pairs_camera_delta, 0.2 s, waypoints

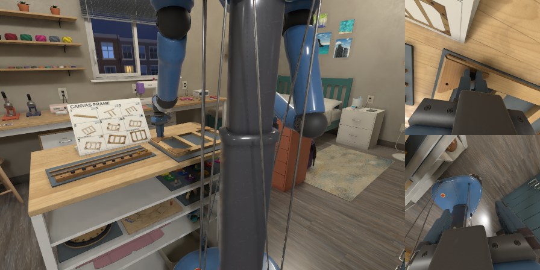R 306 26 1058, 1 95 31, 99 -4 10, 94. L -272 -1 1372, 0 95 32, 65 -24 72, 13. Base. Camera 472, -1 -95 -31

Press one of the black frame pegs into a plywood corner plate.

R: position x=-1 y=-1 z=+1 rotation rx=-0.1 ry=+0.1 rz=+0.0 | L: position x=+0 y=-1 z=+0 rotation rx=-0.8 ry=+0.6 rz=-0.3 grip=+15 | base forward=+0 left=+0 turn_left=+0.0
